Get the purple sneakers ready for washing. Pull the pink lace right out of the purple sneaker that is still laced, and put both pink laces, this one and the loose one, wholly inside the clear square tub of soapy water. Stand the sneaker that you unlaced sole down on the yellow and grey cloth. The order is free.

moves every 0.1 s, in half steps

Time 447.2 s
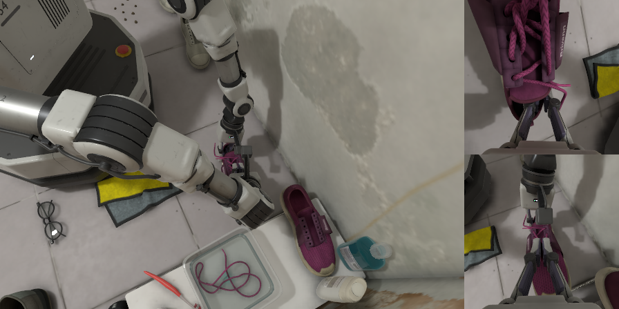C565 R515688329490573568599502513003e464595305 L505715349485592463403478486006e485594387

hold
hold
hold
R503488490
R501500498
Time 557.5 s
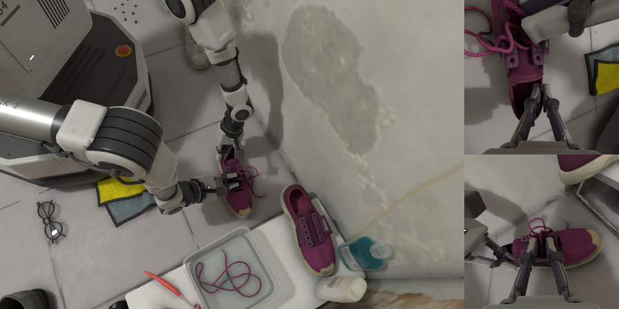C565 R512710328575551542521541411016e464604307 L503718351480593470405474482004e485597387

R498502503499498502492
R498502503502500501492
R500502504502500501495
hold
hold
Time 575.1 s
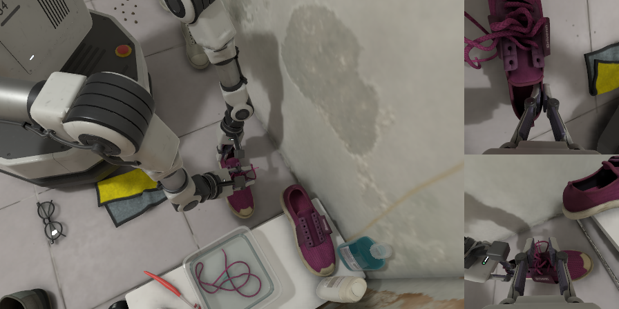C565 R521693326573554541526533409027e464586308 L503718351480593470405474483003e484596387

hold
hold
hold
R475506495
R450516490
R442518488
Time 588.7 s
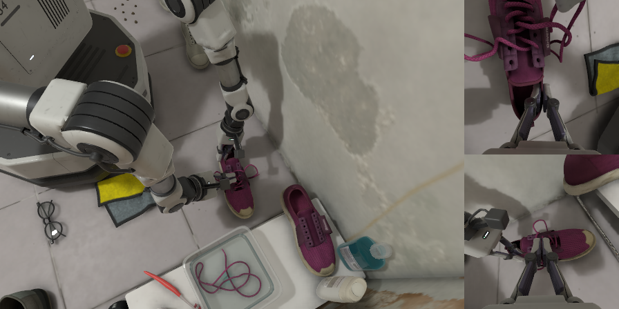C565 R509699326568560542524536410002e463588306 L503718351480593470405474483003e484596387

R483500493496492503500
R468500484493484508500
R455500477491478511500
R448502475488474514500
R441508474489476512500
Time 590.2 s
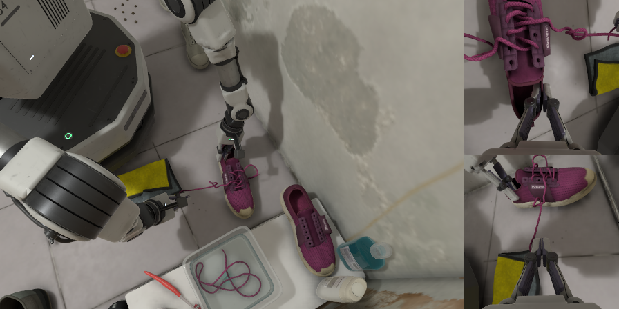C565 R476712314550571549541531414002e455595281 L503718351480593470405475483003e484597387

hold
hold
hold
R500498500498498499511
hold
R500500500500500500500
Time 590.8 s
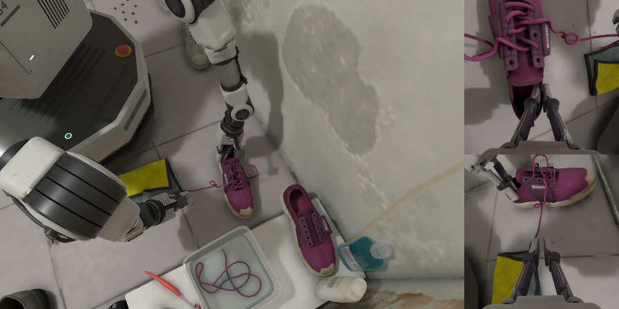C565 R476712314549572549542530414013e455594282 L503718351480593470405475483003e484597387

hold
hold
hold
hold
hold
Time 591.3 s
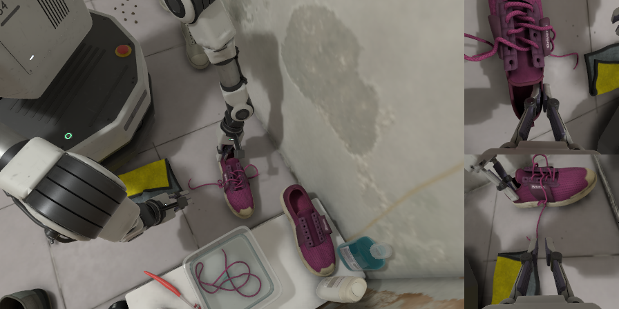C565 R476712314549572549541531414013e455595282 L503718351480593470405475483003e484597387

hold
hold
hold
R520486502
R541474505
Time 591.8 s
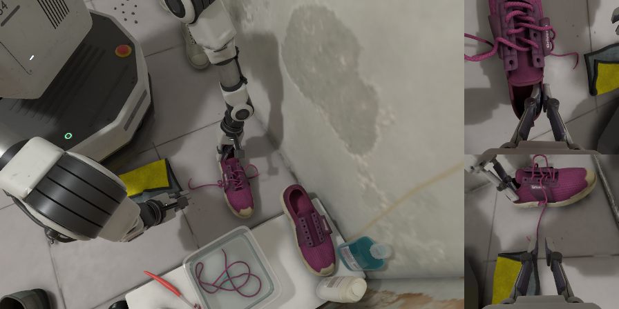C565 R478711314550572549541531414013e455594282 L503718351480593470405474483003e484597387

R554468505
R557468505
R557468505
R556468506
R557476509
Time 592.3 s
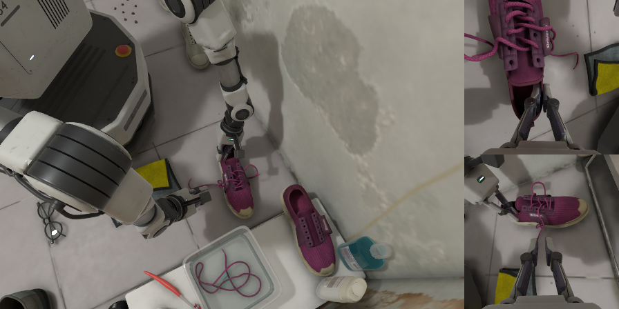C565 R492704315549572549541531414013e458586290 L503718351480593470405474483003e484597387

R559484513
R561496518
R560504520
R559508522
R559508522
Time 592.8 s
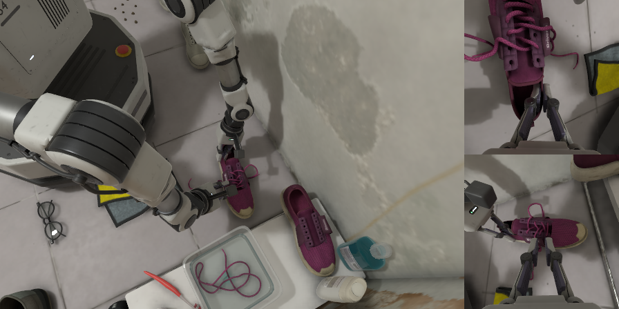C565 R506703319549572549541531414013e462588299 L503718351480593470405474483003e484596387

R553506521
R541506516
R525504509
hold
hold
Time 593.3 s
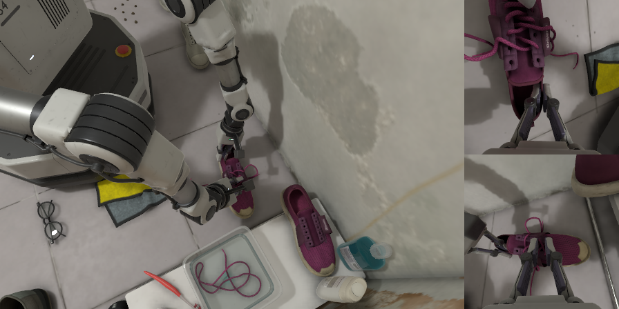C565 R517704323549572549541531414013e463591304 L503718351480593470405474483003e484596387

hold
R504512505504500500500
R508526511509500500500
R505532512509498500500
R500526509
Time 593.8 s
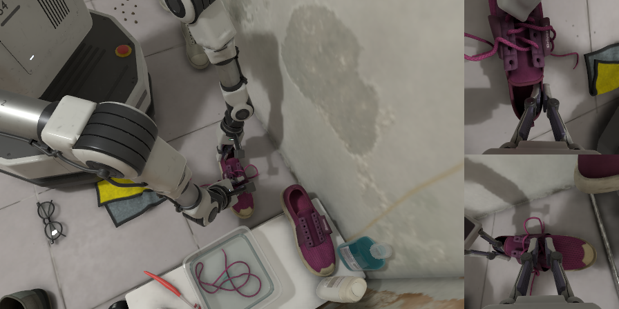C565 R518709325549570553542535416013e463597303 L503718351480593470405474483003e484596387

R497522505503500499500
R495522504
R498516503
R498508503
hold
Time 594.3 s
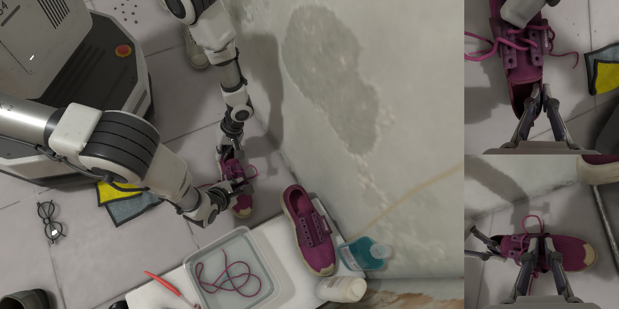C565 R518713325549568554542536416013e463602303 L503718351479593471405473482004e484597387

hold
hold
R500504504
R502506505
hold
hold
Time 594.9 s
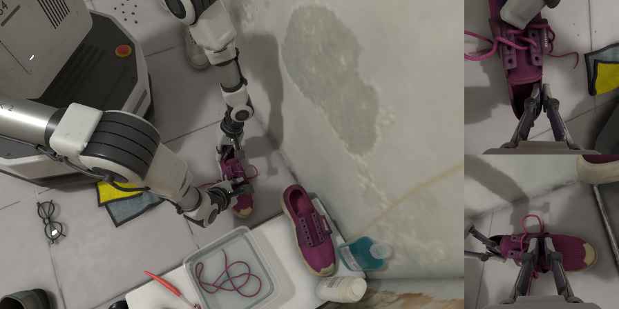C565 R518713326549569554542536416013e463602303 L503718351479593471406473481004e484597387

hold
R498504503499500502494
R498502503499500502494
R498502503500500500494
hold
hold
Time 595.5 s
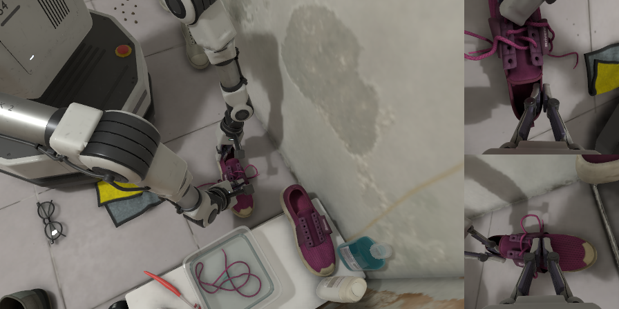C565 R518713325549569553541535416004e463602303 L503718351479593471406473481004e485597387

hold
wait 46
R497492498
R492484493
R495486493
R497492496
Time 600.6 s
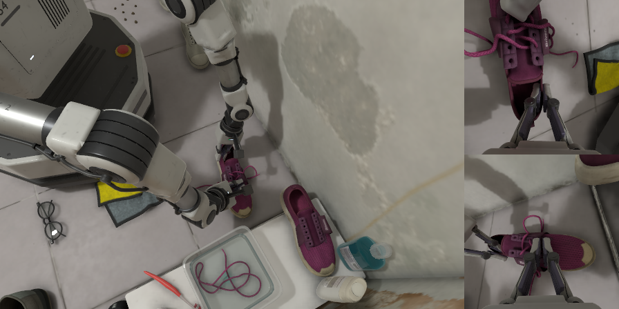C565 R517712325549569553541535416004e463600303 L503718351479593470405473483004e485597387

hold
hold
hold
L498502499500500500500
hold
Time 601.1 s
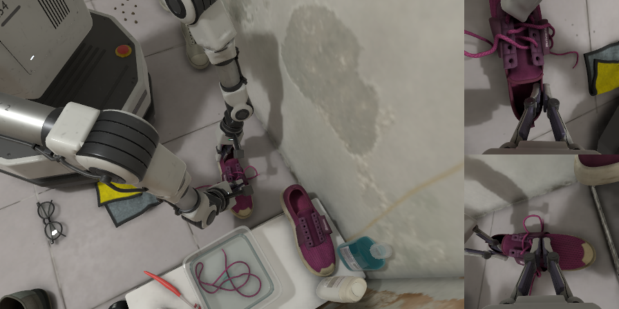C565 R517711324549569553541536416004e463600302 L503718351480593469405474483004e485597387

L499500502500500500500
hold
hold
hold
R493496496
R486494492
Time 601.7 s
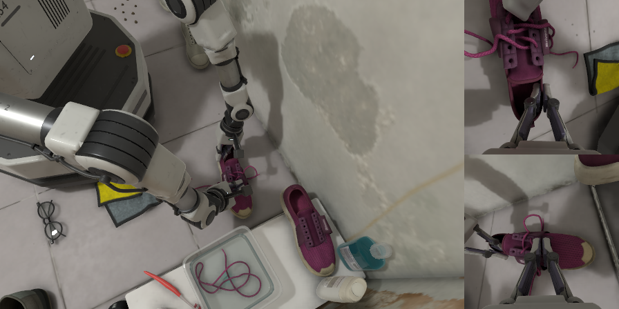C565 R516711324549569553541536416004e463599302 L503718351479593470405474484004e485597387

R488494493
L500498500
hold
hold
R489496496
R479498493
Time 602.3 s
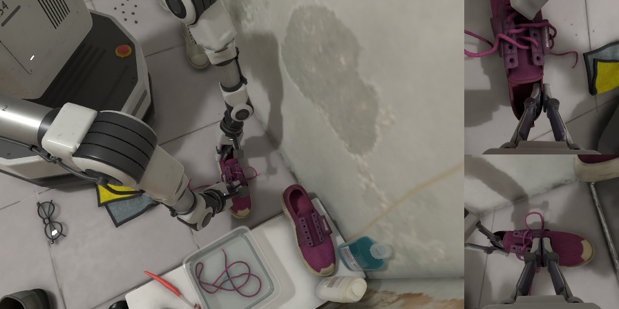C565 R514711323549569553541535416004e463598301 L503718351479593469405474485004e485597387

R482498492
R490498497
hold
hold
hold
hold
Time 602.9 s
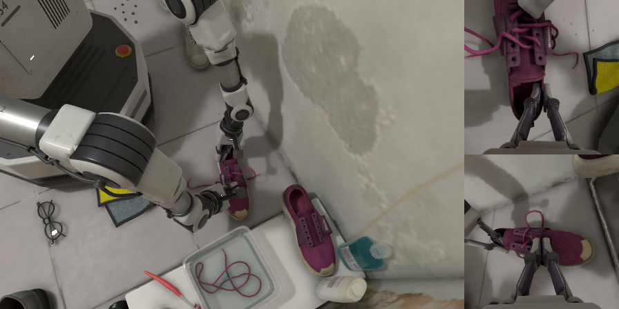C565 R513711322549569553541535416004e463598300 L503718351479593470405474485004e485597387

R497498501500500500513
hold
hold
hold
hold
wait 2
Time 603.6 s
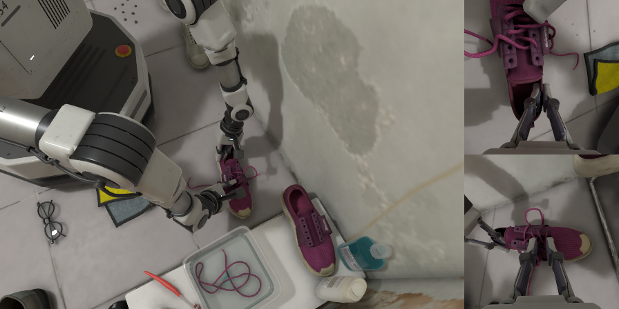C565 R512711322549569553541536416017e463598300 L503718351479593470405474483004e485597387

R512486502497498505500
R525476505495496509500
R532476509494496510500
R528484511495496509500
R517490507
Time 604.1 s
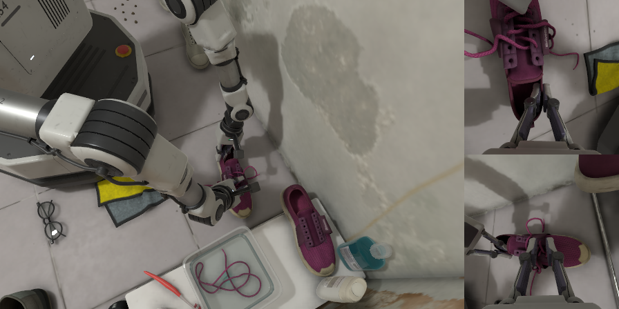C565 R518707324543574552541536416017e463595304 L503718351479593470405474483004e485597387

R505496503
L500498500500500500500
hold
hold
hold
R499508506
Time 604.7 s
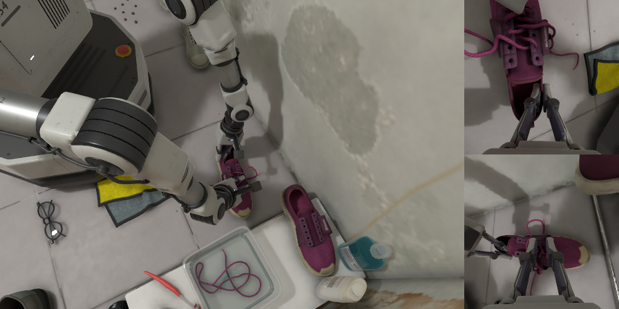C565 R519707324543574552542535416017e464594304 L503718351479593470405473483004e485597387

R500518512
R501524514
R502520513
R501512510
hold
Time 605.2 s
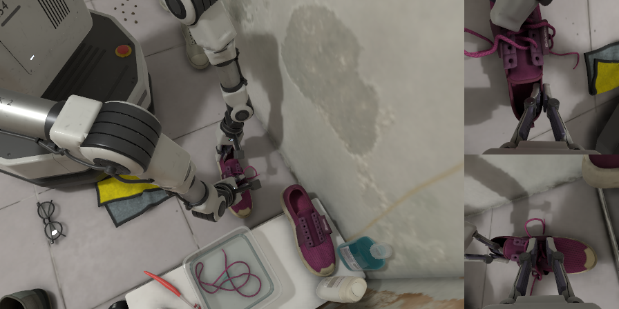C565 R519712327543574552541535416017e464599306 L503718351479593471405473482004e484597387

hold
R499500502
hold
R499500502500500500492
R499500502500500500492
R499500502500500500492
hold
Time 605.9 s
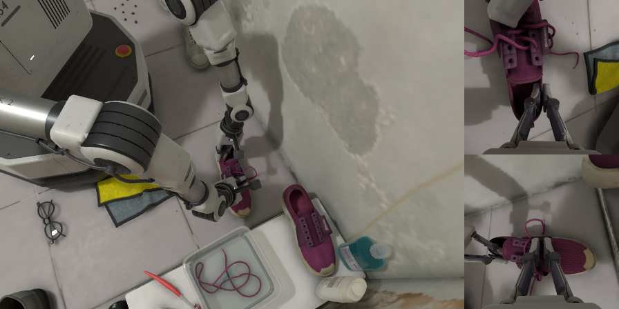C565 R519712327543574552541535416007e464599306 L503718351479593471405473483004e484597387

R498498503
R498498503502500501495
hold
hold
hold
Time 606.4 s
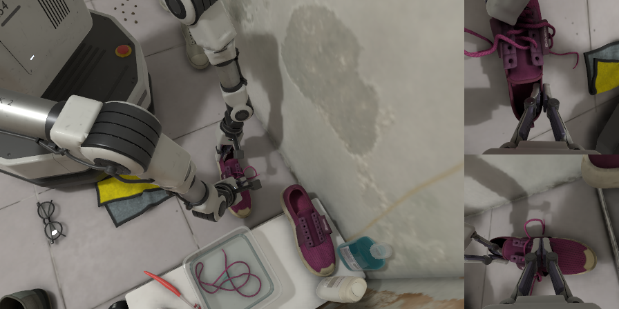C565 R519712327543574552541535416002e464599306 L502718351479593471405473483004e485597387

hold
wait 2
R492488493
R487478486
R492480486
hold
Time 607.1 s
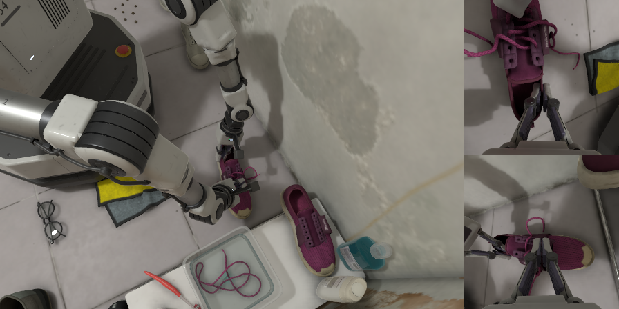C565 R518709325543574552541536416001e464597304 L503718351479593470405474484004e485597387

hold
hold
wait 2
R490498497
R482498492
R479500488
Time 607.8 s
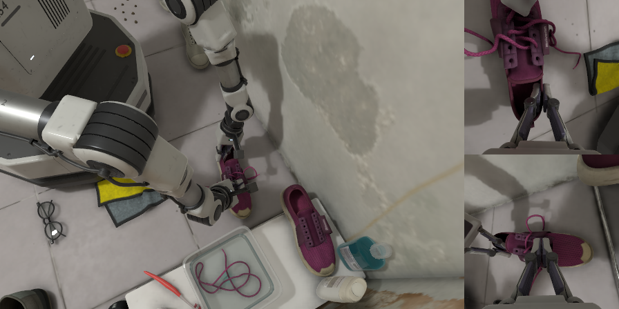C565 R516709324543574552541536416001e463596303 L503718351479593470405473483004e485597387

R481500489
hold
hold
hold
R498496499499500502519
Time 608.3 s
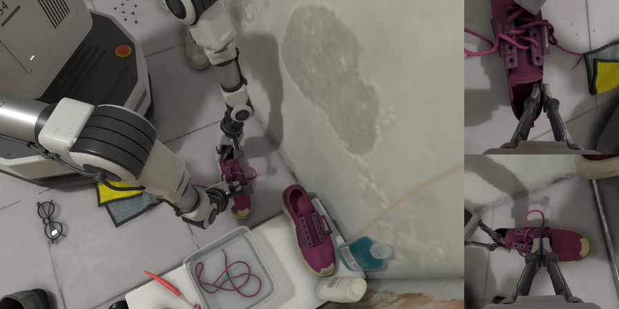C565 R514710323543574553541536416001e463596302 L503718351479593470405473484004e485597387

hold
hold
hold
hold
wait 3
R508488502
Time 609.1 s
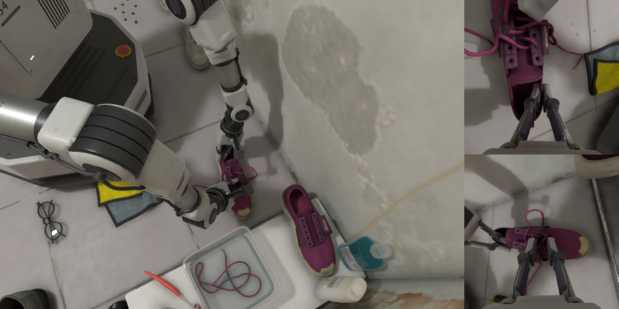C565 R514709323542574552541536416021e463595302 L503718351479593470405473483004e485597387

R519476504
R524476507
R522484510
R514492508
hold
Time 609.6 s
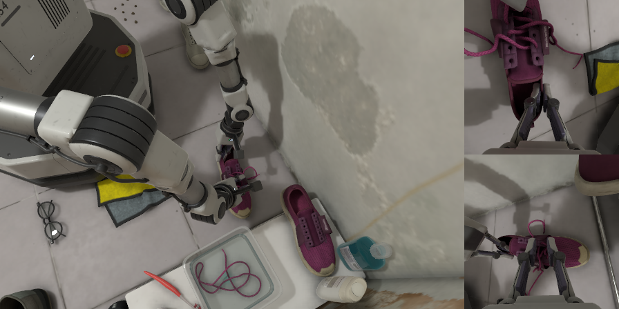C565 R519706324542574552541536416021e464593304 L503718351479593470405473483004e485597387

R500498500
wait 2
R506512501499500497506
R510526503
R506530506500500500500
R503524506
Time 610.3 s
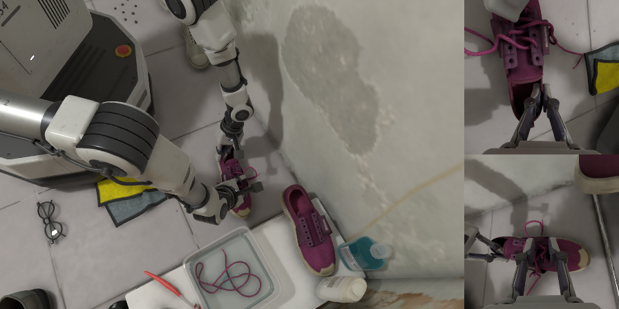C565 R520710325542574552541536416027e464598305 L503718351479593470405473483004e485597387

R500514504
hold
hold
R498496503500500500474
R499496506
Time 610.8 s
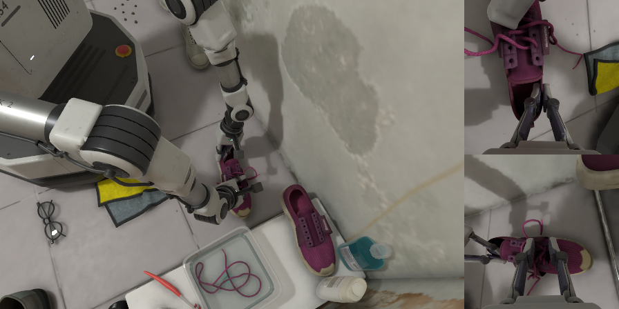C565 R520712325542574552541536416025e464600305 L503718351479593470405473483004e485597387

hold
hold
hold
hold
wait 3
R488486493
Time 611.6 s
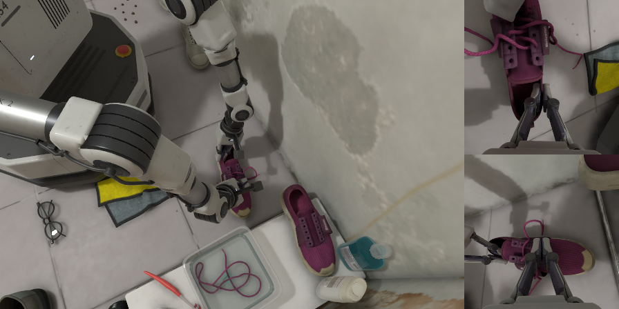C565 R520712326542574552541536416002e464600305 L503718351479593470405473483004e485597387

R480476486
R486480488
hold
R498496499
hold
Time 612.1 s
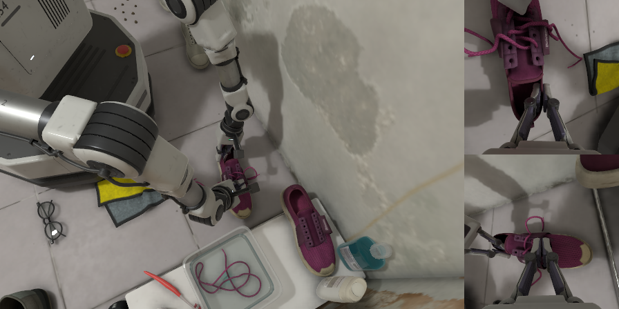C565 R518709324542574552541536416002e464596304 L503718351479593469405474484004e485597387

hold
hold
hold
R485500494
R473506491
R477504492 L499498502
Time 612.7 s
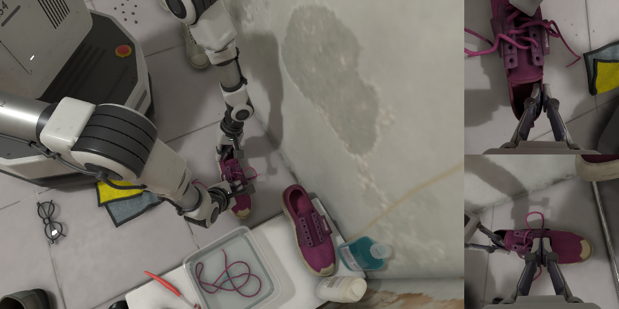C565 R514710323543574552541536416002e463596302 L503718351479593470405473484004e485597387

R489500496
hold
hold
hold
hold
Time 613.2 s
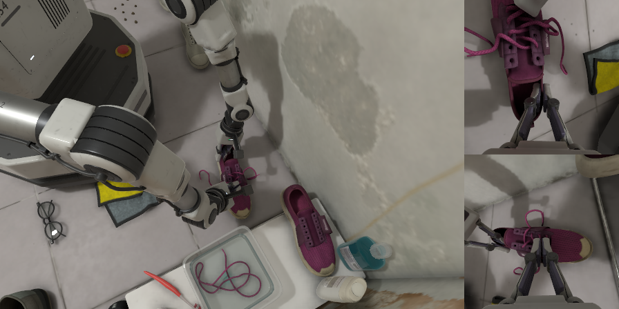C565 R514710323542574552541536416002e463596302 L503718351479593470405473484004e485597387

hold
hold
hold
hold
hold
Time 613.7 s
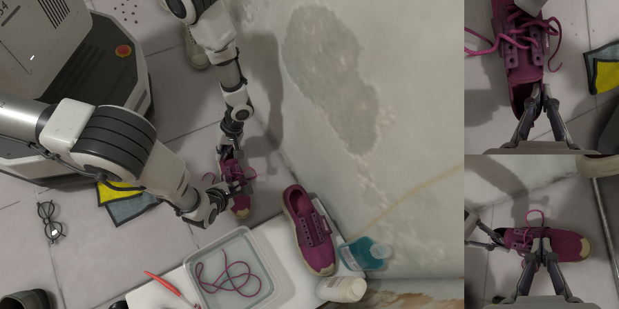C565 R514710323542574552541536416002e463596302 L503718351479593470405473484004e485597387

hold
R498496499500500500520
hold
hold
hold
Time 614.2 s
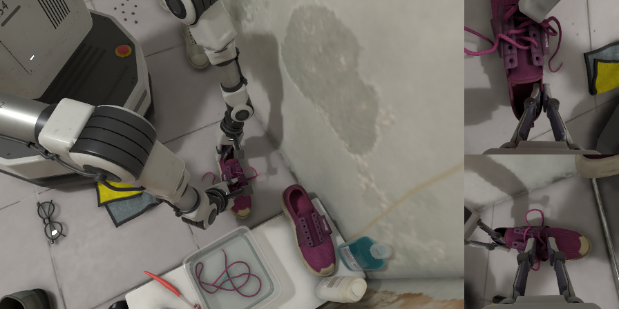C565 R514710323542574552541536416022e463596302 L503718351479593470405473483004e485597387

hold
hold
R507484499
R514468499
R521466503
R521476507
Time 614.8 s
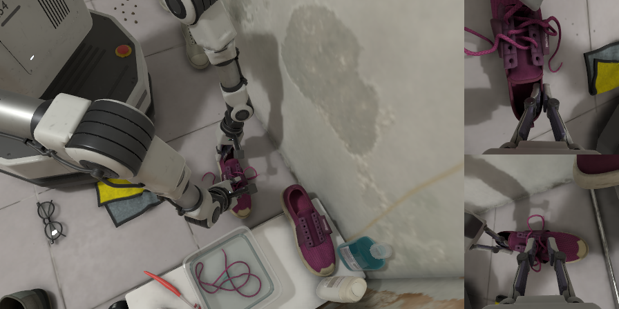C565 R516705323542574552541536416022e463592302 L503718351479593470405473483004e485597387

R515486506
hold
hold
hold
R499508506500500500496
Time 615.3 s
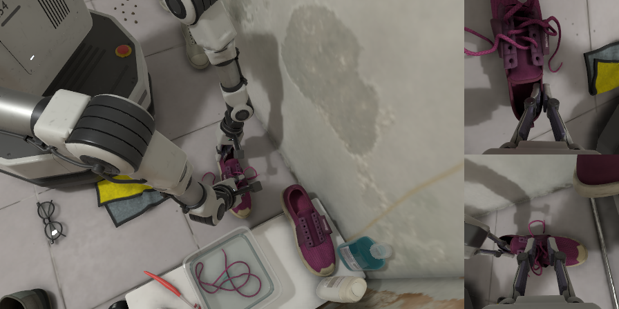C565 R518704323542574552541536416022e463592303 L503718351479593470405473483004e485597387

R502518513
R503522515
R504520514
R505522512
R505522512
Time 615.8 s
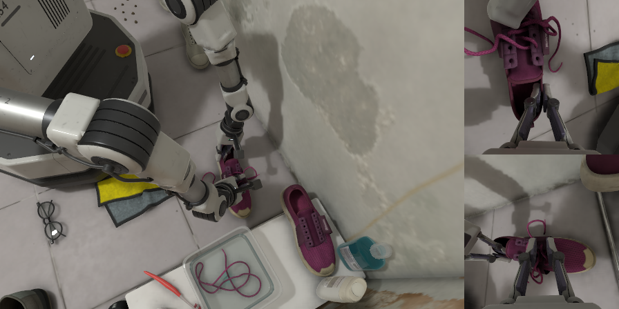C565 R519710327542574553541536416018e464597306 L503718351479593470405473483004e485597387

R502512508
hold
hold
hold
R499498502498500499491
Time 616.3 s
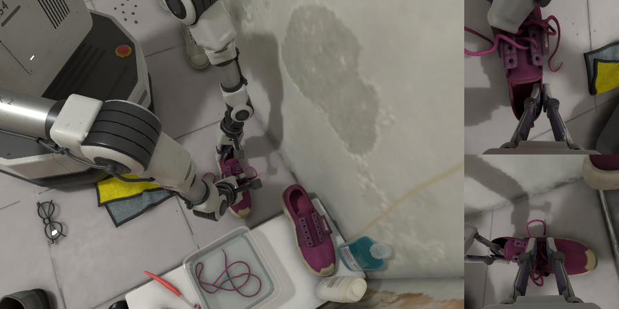C565 R520711327542574552541536416018e464599306 L503718351479593471405473483004e485597387

R499498502498500499491
R499500502500500500483
R500500500
hold
hold
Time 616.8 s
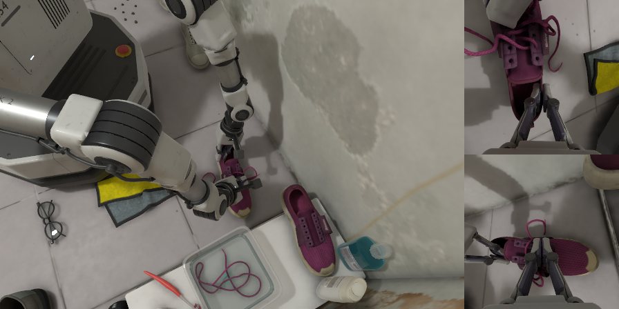C565 R520711328542574552541536416002e464599306 L503718351479593470405473483004e485597387

hold
hold
R498486495
R497476489
R496472486
R495476488
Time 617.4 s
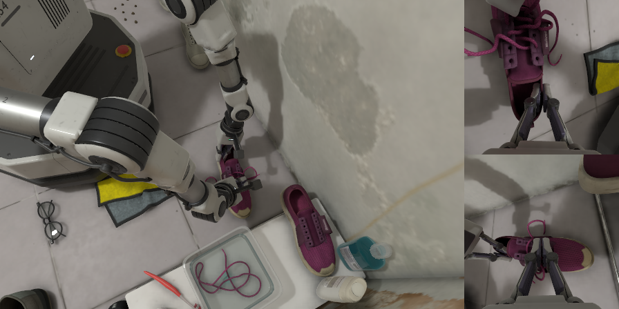C565 R519708326542574552541536416002e464596305 L503718351479593470405473484004e485597387

hold
R497492496
hold
hold
hold
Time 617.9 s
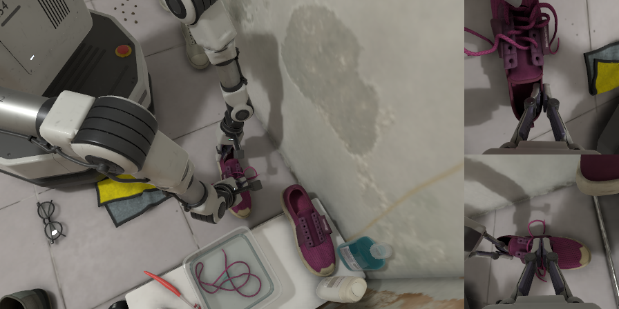C565 R519706325542574552541536416002e464594305 L503718351479593470405473483004e485597387

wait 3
R494490494
R488484489
R487482486
R488484489
R491490495
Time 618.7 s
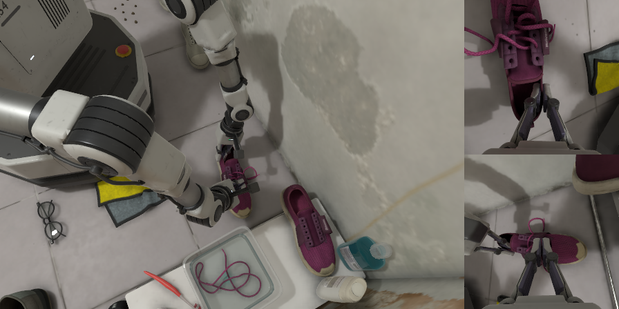C565 R517704322542574552541536416002e463591302 L503718351479593470405473483004e485597387

R497494498
hold
hold
hold
R490492494
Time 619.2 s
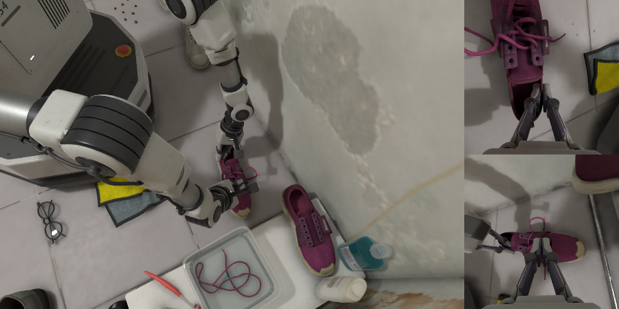C565 R516703322542574552541536416002e463590302 L503718351479593470405473483004e485597387

R483488490
R486490492
hold
R497496501
hold
hold
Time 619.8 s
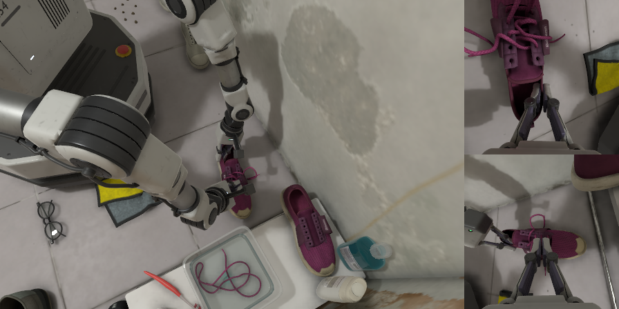C565 R514702321542574552541536416002e462588301 L503718351479593469405474484004e485597387

R498496499500500500522
hold
hold
hold
hold
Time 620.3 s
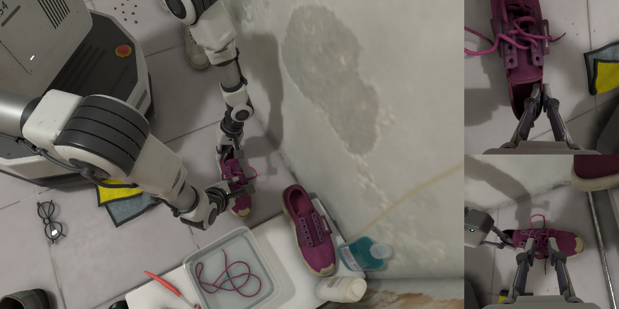C565 R514702321542574552541536416024e462588301 L503718351479593470405473483004e485597387

hold
R517494507
R531490510
R526492508
R508496502
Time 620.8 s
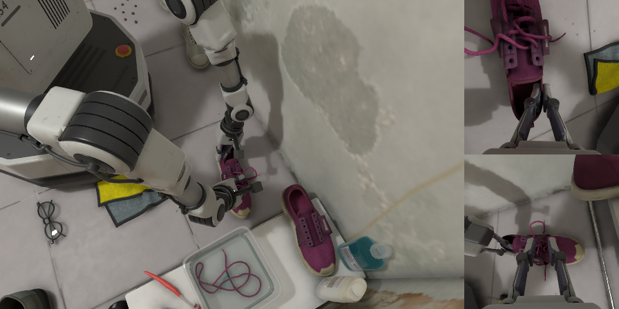C565 R518701322542574552541536416024e463589303 L503718351479593470405473483004e485597387

hold
hold
R506504494500506496491
R513512489502514492500
R518520485505522491500
R519520483506526490500
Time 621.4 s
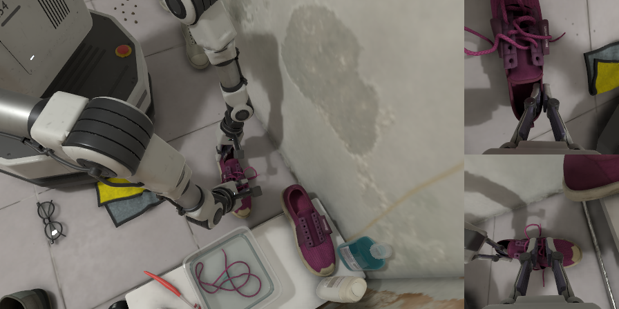C565 R521703320550571550535536414015e463592302 L503718351479593470405473483004e485597387

R515520486504524489500
R512518491503520490500
R508520498501512494500
R505522503
R501524507
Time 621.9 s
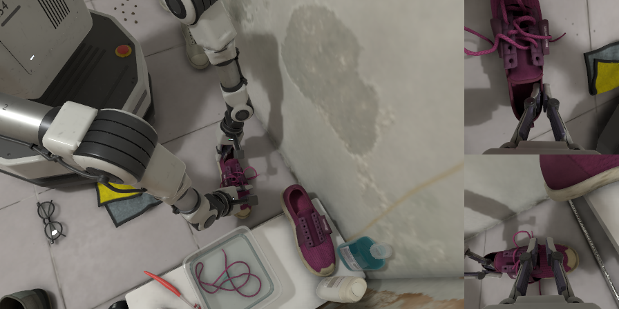C565 R524709318561566544525536410015e463599302 L503718351479593470405473483004e485597387

R499526511
R499524511
R497522510
R499514506
hold
